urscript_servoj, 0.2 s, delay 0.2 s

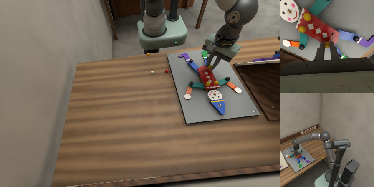R joints 7 25 36 105 -17 56 -92, 491 178 69, 0 0 -100, -78 -62 0, 15. Torso joints 382. Camera 853 -127 517, -51 -3 -86, 10 99 -9
servoj([0.1297, 0.4324, 0.6357, 1.8317, -0.3028, 0.9773, -1.6063])
rq_move(221)
set_torso([0.382])

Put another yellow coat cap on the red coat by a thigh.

servoj([0.1235, 0.4491, 0.6272, 1.8443, -0.3165, 0.9508, -1.5972])
rq_move(255)
